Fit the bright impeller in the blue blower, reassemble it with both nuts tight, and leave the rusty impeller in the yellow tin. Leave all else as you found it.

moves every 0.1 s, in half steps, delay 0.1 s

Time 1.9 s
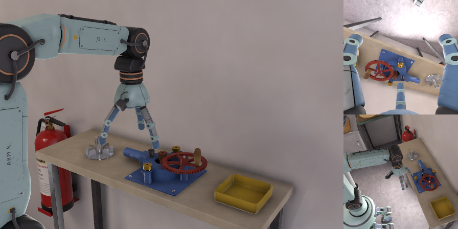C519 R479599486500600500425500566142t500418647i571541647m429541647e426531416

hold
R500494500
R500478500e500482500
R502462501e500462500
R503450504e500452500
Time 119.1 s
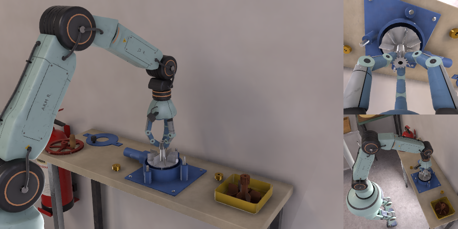C519 R498626536501600500436501576018t500483646i514509646m485509646e442527479

R498510499
R498510499
R499510502
R501510503
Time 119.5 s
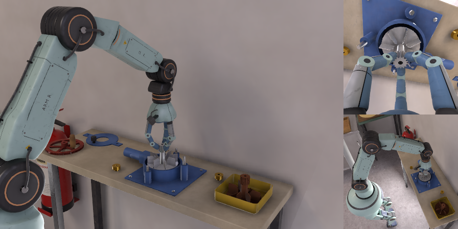C519 R498628536501600500436501576018t500483646i514509646m485509646e443528479

R500510500
R500512500
R500516500
R500516500
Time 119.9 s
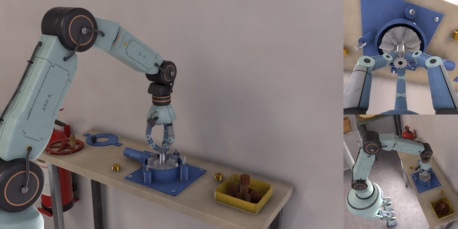C519 R498629536501600500436501576017t500483646i514509646m486509646e443528480

R500516500
R500516500
R500516500
R500516500i480490489
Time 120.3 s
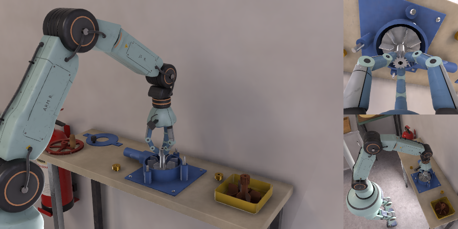C519 R498632536501600500436501576017t500483646i514509646m486509646e444529481

R500516500
R500516500
R500518500
R500514500
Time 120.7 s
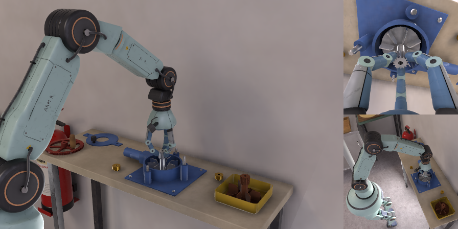C519 R498634536501600500436501576017t500483646i514509646m486509646e444529481

R500510500
hold
hold
R500500500
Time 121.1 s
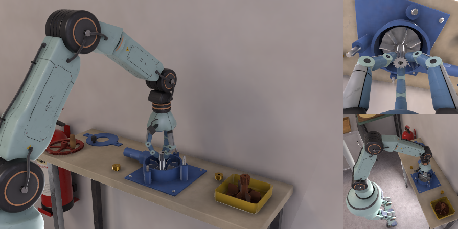C519 R498635536501600500436501576017t500483646i514509646m486509646e445529481

hold
hold
hold
R500500500
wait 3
Ri481489489m520488488
R500502500t500508497i491495496m510494495
R499504502t500499500i500500501m500500501
R499506502t500498500i502501500m498501500
Rt500496500i503502500m497502500
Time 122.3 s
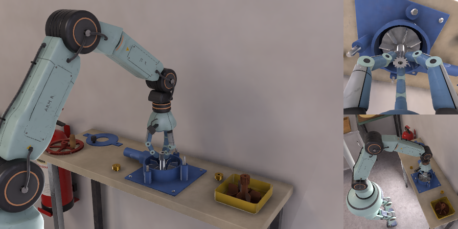C519 R498635536501600500436501576021t500481647i516510647m484510647e445529482

R500504500t500489499i510506499m490505499
Rt500489500i510505500
Rt500493500i507503500m493503500
hold
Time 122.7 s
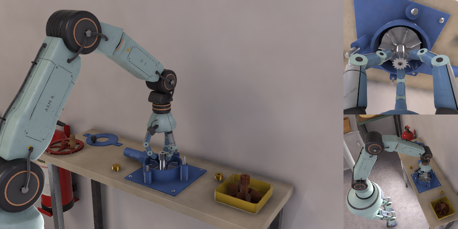C519 R498636536501600500436501576042t500470646i525515646m475514646e445530482

hold
Rt500501500i499500500m500500501
R500492500t500502499i497499499m502499499
R500478500t500508498i490494497m510494497
R495464504500498500500t500502499i497498499m504498498
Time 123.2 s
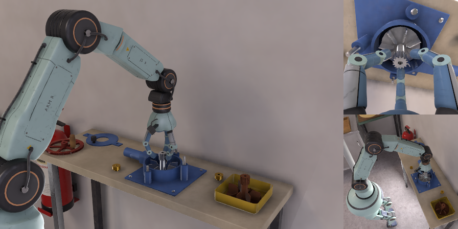C519 R498634536501600500436501576036t500473645i522513645m477513646e444529481

R487452513500494500500t500508498i491494496m510494496
R467458528500490500500t500500501i500500501m500500501
R445476550500484500500t500506499i492496498m507496498
R430496566500480500500t500499501i501501502m499501502
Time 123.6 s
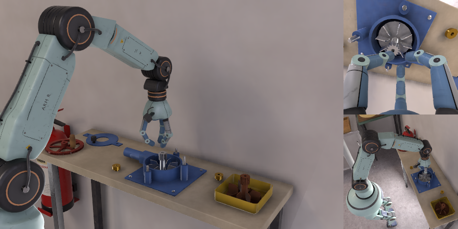C519 R491625543501600500430501571024t500478645i516510644m483510644e440527481

R421506572500476500500t500497502i506503503m495503503
R417512574500472500500m493504503
R416514576501472503500
R416516576501470503500t500499500i502501500
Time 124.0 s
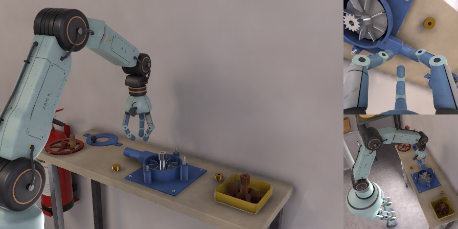C519 R473628559501600499417501556033t500475647i522512647m479512647e436530488

R416516576502468501500
R417514575502468501500
R416514576502468501500
R419514576502470501500
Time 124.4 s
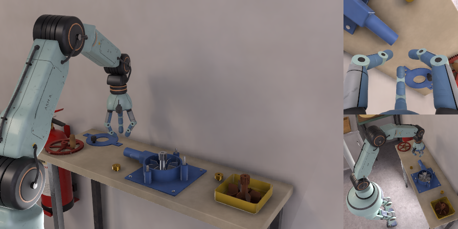C519 R455631576501600500406501535034t500475647i522513647m478513647e431535499

R419514576502472501500
R420514574501474503500
R422514571501478503500
R432514563502482501500
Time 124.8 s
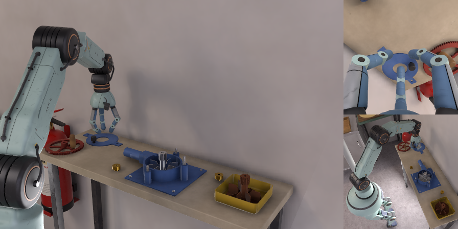C519 R438634592500600500401500516034t500475647i522513647m478513647e424544510

R444510552502488501500
R460506536500492500500
R477504521
R488504511502498501500
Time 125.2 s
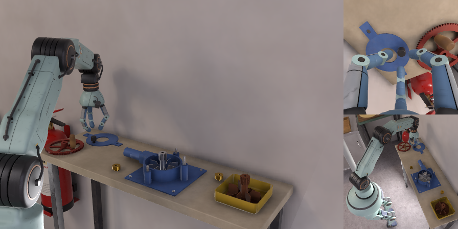C519 R428636601500600499400500509034t500475647i522513647m478513647e420551517

hold
hold
Rt500501500i499500500m501499500
R500512500t500502499i497498499m503498499
R500528500t500507497i491495496m509495496
